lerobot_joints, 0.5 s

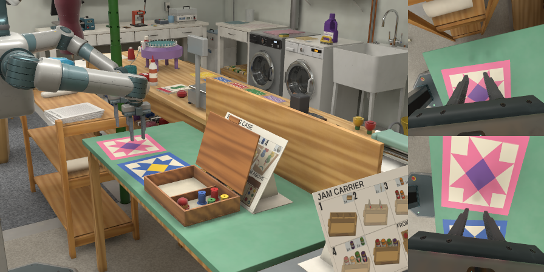R joints 75 2 -97 72 -102 79 -13, 619 85 86, 0 0 -100, 100 -7 0, 45. L joints 92 42 -122 89 92 -58 -48, 636 320 86, 0 0 -100, 100 -7 0, 45. Torso joints 812. Base. Camera -254 -2060 913, 47 81 -34, 87 -50 0
{"right_j1.pos": 75.4, "right_j2.pos": 1.8, "right_j3.pos": -96.7, "right_j4.pos": 72.3, "right_j5.pos": -102.2, "right_j6.pos": 78.8, "right_j7.pos": -13.3, "right_grip.pos": 35, "left_j1.pos": 91.5, "left_j2.pos": 41.8, "left_j3.pos": -122.4, "left_j4.pos": 88.9, "left_j5.pos": 91.9, "left_j6.pos": -58.3, "left_j7.pos": -47.8, "left_grip.pos": 35, "t1.pos": 812.4, "forward.pos": 0.0, "left.pos": 0.0, "turn_left.pos": 0.0}

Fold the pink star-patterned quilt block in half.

{"right_j1.pos": 70.8, "right_j2.pos": -0.1, "right_j3.pos": -98.9, "right_j4.pos": 66.3, "right_j5.pos": -104.8, "right_j6.pos": 74.6, "right_j7.pos": -16.5, "right_grip.pos": 35, "left_j1.pos": 85.4, "left_j2.pos": 39.5, "left_j3.pos": -122.7, "left_j4.pos": 83.7, "left_j5.pos": 89.6, "left_j6.pos": -54.2, "left_j7.pos": -48.4, "left_grip.pos": 35, "t1.pos": 812.3, "forward.pos": -0.1, "left.pos": 0.1, "turn_left.pos": 0.0}
